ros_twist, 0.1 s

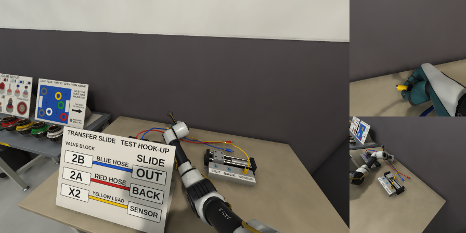R 714 -412 25, 66 26 -70, 36 -93 0, 3, tips 15 32 124, 16 57 126, 6 44 69, -10 40 61, -21 40 55. Base. Head -31 28. Camera 107 -52 561, 72 -46 -53, -52 -85 4

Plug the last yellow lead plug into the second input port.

twist: {linear: {x: -0.001, y: 0.005, z: 0.018}, angular: {x: 0.00, y: 0.00, z: 0.00}}
gripper: {position: 0.000}
thumb: {thumb_x: -0.003, thumb_y: -0.029, thumb_z: 0.000}
index: {index_x: -0.008, index_y: 0.022, index_z: 0.001}
middle: {middle_x: 0.000, middle_y: 0.001, middle_z: -0.011}
ring: {ring_x: 0.000, ring_y: 0.000, ring_z: 0.000}
little: {little_x: 0.000, little_y: 0.006, little_z: -0.014}
cmd_vel: {linear: {x: 0.000, y: 0.000}, angular: {z: 0.00}}
head: {pan: 0.00, tilt: 0.00}
